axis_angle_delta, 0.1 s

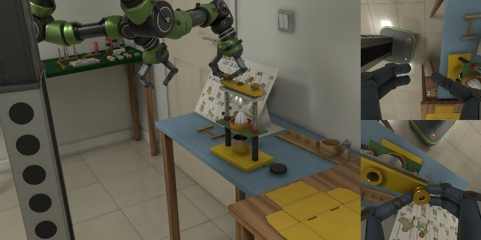R 546 145 283, -12 11 -99, -76 64 16, 20, tips 0 -20 129, 12 17 130, -12 18 130. L 302 156 282, 0 0 -100, 99 13 0, 34, tips 0 27 130, 12 -25 131, -12 -25 131. Base. Camera 59 -1288 732, 20 91 -37, 97 -24 -7

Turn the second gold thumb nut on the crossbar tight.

right position: 0.1 0.1 0.0; rotation: -0.02 0.00 -1.00 38.5; gripper: 0.5; thumb: 0.0 0.8 -0.4; index: 0.0 -0.4 -0.2; middle: 0.0 -0.5 -0.2
left position: 0.0 0.0 0.0; gripper: 3.4; thumb: 0.0 0.0 0.0; index: 0.0 0.0 -0.1; middle: 0.0 0.0 0.0
base: 0.0 0.0 0.0
